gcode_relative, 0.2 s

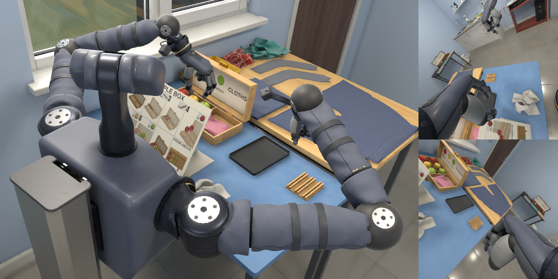R 504 -206 396, 0 0 -100, 98 21 0, 0, tips 21 44 80, 17 48 124, 6 44 74, -10 41 66, -23 38 59. L 504 148 404, 0 0 -100, -47 88 0, 28, tips 15 -25 124, 24 -68 126, 7 -68 125, -10 -40 66, -21 -39 60. Base. Camera -381 -536 1061, 65 46 -60, 62 -78 7

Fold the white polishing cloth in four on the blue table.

T1 G91 G1 X0.0 Y-0.3 Z0.2
T2 G91 G1 X0.0 Y0.0 Z0.0 A0.0 B0.0 C0.0 S27.8
M100 (base) -3.4 0.1 -5.5
